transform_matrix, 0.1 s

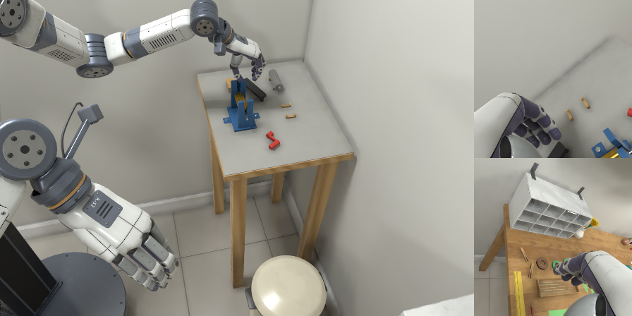R 518 -48 339, 0 0 -100, 100 0 0, 96, tips 15 -12 123, 21 106 124, 4 106 125, -13 107 122, -28 104 102. L 434 626 146, 1 3 -100, -82 -56 -3, 26, tips 16 -28 123, 21 -67 125, 4 -71 125, -12 -73 121, -28 -75 109. Camera 765 -264 886, -25 61 -76, 92 38 1
right matrix: 0.000 1.000 0.000 0.518 1.000 0.000 0.001 -0.048 0.001 0.000 -1.000 0.339; gripper: 0.096; thumb: 0.015 -0.012 0.123; index: 0.021 0.106 0.124; middle: 0.004 0.106 0.125; ring: -0.013 0.107 0.122; little: -0.028 0.104 0.102
left matrix: 0.565 -0.825 0.014 0.434 -0.825 -0.564 0.033 0.626 -0.019 -0.030 -0.999 0.146; gripper: 0.026; thumb: 0.016 -0.028 0.123; index: 0.021 -0.067 0.125; middle: 0.004 -0.071 0.125; ring: -0.012 -0.073 0.121; little: -0.028 -0.075 0.109

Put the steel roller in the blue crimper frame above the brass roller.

right matrix: 0.001 1.000 0.000 0.519 1.000 -0.001 0.000 -0.047 0.000 0.000 -1.000 0.339
left matrix: 0.573 -0.817 0.061 0.445 -0.820 -0.570 0.055 0.678 -0.010 -0.082 -0.997 0.143; gripper: 0.035; thumb: 0.015 -0.021 0.124; index: 0.021 -0.072 0.125; middle: 0.004 -0.072 0.126; ring: -0.013 -0.073 0.121
